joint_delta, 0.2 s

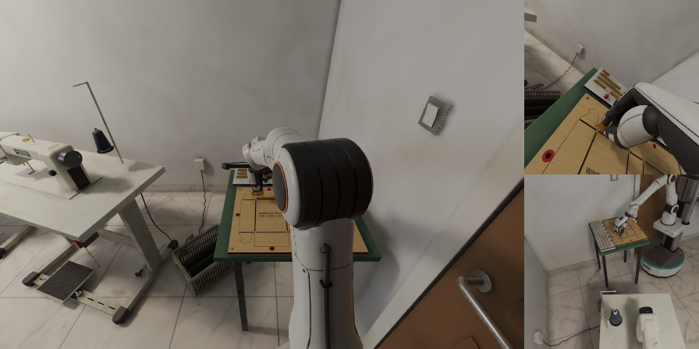R joints 11 16 104 -29 29 21, 686 -138 875, -2 -4 -100, 92 -39 0, 0, tips 21 57 176, 34 75 178, 9 76 177, -14 60 80, -31 60 72. Torso joints 390. Base. Head -23 36. Camera 22 122 1473, 75 -32 -59, -39 -92 0

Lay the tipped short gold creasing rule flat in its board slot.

R457515481426532568500t502517493i498491496m499492496r500500500l501500500 B500500500
